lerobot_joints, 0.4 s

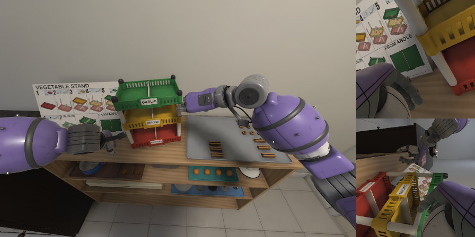R joints 66 29 -47 111 70 -61 -67, 493 39 258, 71 30 -64, -38 93 1, 59, tips 15 -3 124, 15 97 126, 6 43 74, -10 40 66. L joints 101 83 -117 136 31 -79 107, 350 345 97, 0 0 -100, -77 -64 0, 26, tips 15 -26 124, 23 -68 125, 6 -67 126, -10 -40 66. Torso joints 516. Base. Head 11 42. Camera 113 15 539, 73 14 -67, 19 -98 0
{"right_j1.pos": 66.5, "right_j2.pos": 29.3, "right_j3.pos": -46.7, "right_j4.pos": 111.0, "right_j5.pos": 69.6, "right_j6.pos": -60.7, "right_j7.pos": -67.1, "right_grip.pos": 61, "right_thumb_x.pos": 15.0, "right_thumb_y.pos": -3.3, "right_thumb_z.pos": 124.4, "right_index_x.pos": 14.9, "right_index_y.pos": 97.4, "right_index_z.pos": 125.5, "right_middle_x.pos": 6.1, "right_middle_y.pos": 43.5, "right_middle_z.pos": 74.1, "right_ring_x.pos": -9.7, "right_ring_y.pos": 40.4, "right_ring_z.pos": 65.7, "left_j1.pos": 101.3, "left_j2.pos": 82.8, "left_j3.pos": -116.5, "left_j4.pos": 135.7, "left_j5.pos": 31.2, "left_j6.pos": -78.7, "left_j7.pos": 106.7, "left_grip.pos": 27, "left_thumb_x.pos": 14.8, "left_thumb_y.pos": -26.1, "left_thumb_z.pos": 124.0, "left_index_x.pos": 23.4, "left_index_y.pos": -67.5, "left_index_z.pos": 125.3, "left_middle_x.pos": 5.8, "left_middle_y.pos": -67.2, "left_middle_z.pos": 125.6, "left_ring_x.pos": -9.5, "left_ring_y.pos": -39.9, "left_ring_z.pos": 66.0, "t1.pos": 516.4, "forward.pos": 0.0, "left.pos": 0.0, "turn_left.pos": 0.0, "pan.pos": 10.7, "tilt.pos": 41.9}

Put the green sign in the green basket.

{"right_j1.pos": 60.8, "right_j2.pos": 38.7, "right_j3.pos": -41.6, "right_j4.pos": 103.6, "right_j5.pos": 83.6, "right_j6.pos": -57.5, "right_j7.pos": -86.8, "right_grip.pos": 62, "right_thumb_x.pos": 15.0, "right_thumb_y.pos": -3.3, "right_thumb_z.pos": 124.5, "right_index_x.pos": 14.6, "right_index_y.pos": 97.7, "right_index_z.pos": 125.5, "right_middle_x.pos": 6.1, "right_middle_y.pos": 43.5, "right_middle_z.pos": 74.2, "right_ring_x.pos": -9.7, "right_ring_y.pos": 40.4, "right_ring_z.pos": 65.8, "left_j1.pos": 101.3, "left_j2.pos": 82.7, "left_j3.pos": -116.5, "left_j4.pos": 135.7, "left_j5.pos": 31.2, "left_j6.pos": -78.8, "left_j7.pos": 106.7, "left_grip.pos": 27, "left_thumb_x.pos": 14.8, "left_thumb_y.pos": -26.2, "left_thumb_z.pos": 124.0, "left_index_x.pos": 23.5, "left_index_y.pos": -67.6, "left_index_z.pos": 125.3, "left_middle_x.pos": 5.8, "left_middle_y.pos": -67.2, "left_middle_z.pos": 125.6, "left_ring_x.pos": -9.5, "left_ring_y.pos": -39.9, "left_ring_z.pos": 66.1, "t1.pos": 516.4, "forward.pos": -0.1, "left.pos": 0.0, "turn_left.pos": 0.0, "pan.pos": 10.7, "tilt.pos": 41.9}
